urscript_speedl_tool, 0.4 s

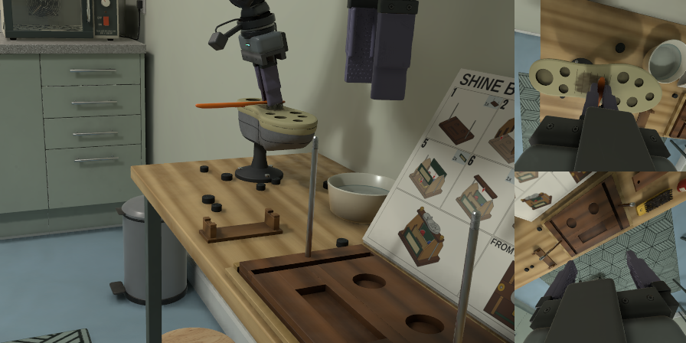R 113 76 589, 0 100 0, 8 0 -100, 94. L 35 193 1161, 24 97 10, 40 -1 -92, 12. Base. Camera 367, 1 28 96, 100 -4 0

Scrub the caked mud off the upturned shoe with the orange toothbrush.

speedl(in_tool([0.000, 0.000, 0.000, 0.00, 0.00, 0.00]), a=5) # right
rq_move(0) # right
speedl(in_tool([0.000, -0.058, 0.000, 0.00, 0.00, 0.00]), a=5) # left
rq_move(254) # left
set_base([0.000, 0.000, 0.000])
